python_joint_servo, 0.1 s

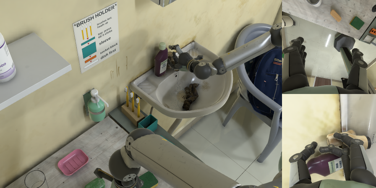R joints 67 51 -102 95 20 -69 -88, 720 -359 186, 85 -42 -32, -29 14 -95, 8, tips 0 -42 145, 23 21 147, 0 -16 121, -23 22 146. L joints -19 133 9 108 -62 33 -142, 457 447 339, 0 0 -100, 0 -100 0, 126, tips 0 76 145, 23 -74 147, 0 -74 147, -23 -74 147. Torso joints 860. Base. Camera 233 755 1259, 34 -57 -75, -85 -53 1
right.servo_j([1.168, 0.885, -1.789, 1.656, 0.356, -1.197, -1.536])
right.gripper.move(0.008)
right.move_thumb(0.000, -0.042, 0.145)
right.move_index(0.023, 0.021, 0.147)
right.move_middle(0.000, -0.016, 0.121)
right.move_ring(-0.023, 0.022, 0.146)
left.servo_j([-0.331, 2.319, 0.165, 1.893, -1.074, 0.578, -2.476])
left.gripper.move(0.126)
left.move_thumb(0.000, 0.076, 0.145)
left.move_index(0.023, -0.074, 0.147)
left.move_middle(0.000, -0.074, 0.147)
left.move_ring(-0.023, -0.074, 0.147)
torso.move(0.860)
base.move(0.000, 0.000, 0.000)

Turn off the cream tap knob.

right.servo_j([1.174, 0.862, -1.796, 1.604, 0.378, -1.185, -1.530])
right.gripper.move(0.009)
right.move_index(0.023, 0.019, 0.146)
right.move_middle(0.000, -0.016, 0.122)
right.move_ring(-0.023, 0.018, 0.147)
left.servo_j([-0.342, 2.324, 0.170, 1.885, -1.071, 0.581, -2.475])
